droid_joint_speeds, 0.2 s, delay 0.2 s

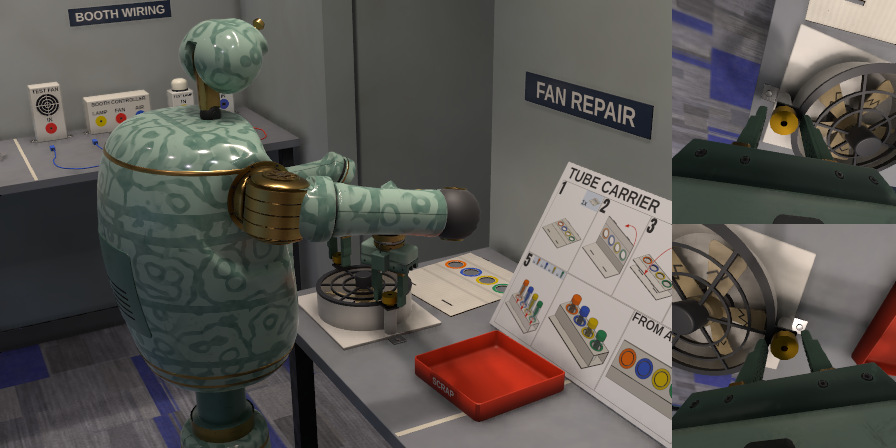R joints 83 16 -103 99 -129 91 35, 385 -19 89, 0 1 -100, 42 -91 -1, 47. L joints 41 41 -47 110 104 -131 -80, 405 226 90, 0 0 -100, 2 -100 0, 47. Torso joints 455. Base. Camera -536 -1469 911, 45 82 -36, 87 -50 -4

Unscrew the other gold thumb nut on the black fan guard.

[-0.27, 0.02, 0.29, 0.01, -0.38, 0.35, 1.87, 0.57, -0.16, -0.14, 0.23, -0.02, 0.02, -0.26, -2.01, 0.57, 0.005, 0.000, 0.000, 0.00]
